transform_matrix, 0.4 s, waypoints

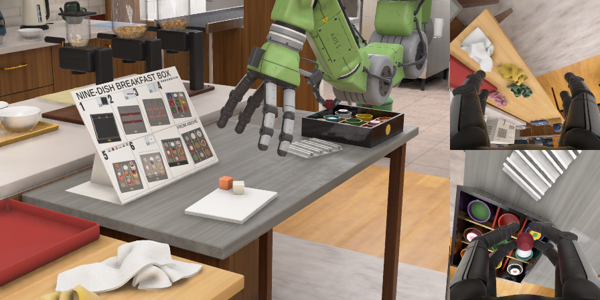R 341 -525 121, 0 1 -100, 99 13 1, 15, tips 18 -16 145, 18 15 144, -18 22 146, -18 -22 146. L 255 633 322, 27 26 -93, -69 72 0, 126, tips 18 74 147, 18 -74 147, -18 -74 147, -18 74 147. Base. Camera -78 1765 642, 30 -91 -28, -95 -32 0
right matrix: -0.133 0.991 0.004 0.341 0.991 0.133 0.012 -0.525 0.011 0.006 -1.000 0.121; gripper: 0.015; thumb: 0.018 -0.016 0.145; index: 0.018 0.015 0.144; middle: -0.018 0.022 0.146; ring: -0.018 -0.022 0.146
left matrix: -0.666 -0.694 0.272 0.255 -0.644 0.720 0.259 0.633 -0.375 -0.003 -0.927 0.322; gripper: 0.126; thumb: 0.018 0.074 0.147; index: 0.018 -0.074 0.147; middle: -0.018 -0.074 0.147; ring: -0.018 0.074 0.147
base: 0.000 0.000 0.000

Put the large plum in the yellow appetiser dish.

right matrix: 0.273 0.962 0.001 0.266 0.962 -0.273 0.000 -0.659 0.001 0.001 -1.000 0.113; middle: -0.018 0.014 0.144; ring: -0.018 -0.014 0.144
left matrix: -0.666 -0.695 0.271 0.254 -0.644 0.719 0.259 0.632 -0.375 -0.002 -0.927 0.323
